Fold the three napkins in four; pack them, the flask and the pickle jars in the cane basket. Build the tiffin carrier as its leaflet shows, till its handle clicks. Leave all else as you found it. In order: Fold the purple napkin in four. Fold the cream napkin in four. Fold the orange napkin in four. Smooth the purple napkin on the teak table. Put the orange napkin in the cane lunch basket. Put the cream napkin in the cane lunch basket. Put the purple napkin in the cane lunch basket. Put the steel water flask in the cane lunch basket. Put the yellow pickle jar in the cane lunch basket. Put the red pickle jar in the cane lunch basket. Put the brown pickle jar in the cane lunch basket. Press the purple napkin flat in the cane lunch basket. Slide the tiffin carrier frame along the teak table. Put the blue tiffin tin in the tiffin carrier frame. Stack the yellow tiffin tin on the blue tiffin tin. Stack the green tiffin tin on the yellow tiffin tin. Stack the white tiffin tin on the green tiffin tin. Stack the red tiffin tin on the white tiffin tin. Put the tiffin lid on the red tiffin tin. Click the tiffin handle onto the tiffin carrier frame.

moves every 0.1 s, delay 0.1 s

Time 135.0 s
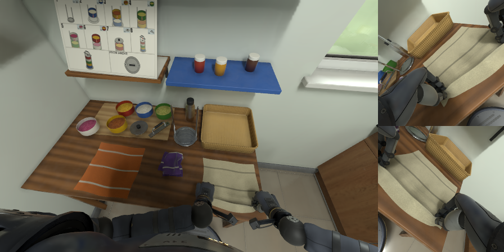C552 R575682280500600499501501600000t515539625i522552626m504552626r488547622l472549609e631586221 L522682288501600499472499404000t516461625i521448626m504446625r487453622l472451609e435630251 E508552

hold
hold
R501505499 L499505501
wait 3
R501504499
L499504500
Rm500493497
R501505499
hold
R502504499
hold
L499505501
R502505499
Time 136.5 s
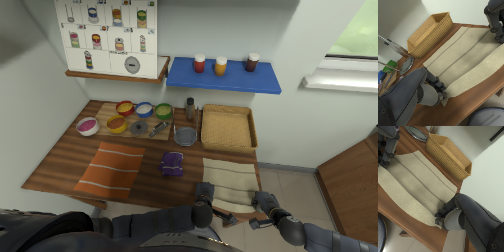C552 R575682280500600499501501600000t515539625i522552626m504551626r488547622l472549609e631586221 L522682288501600499472499404000t516461625i521448626m504446625r488453622l472451609e435630251 E508552

hold
L499504500
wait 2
R502499501 L499499503
R502493504 L500493505
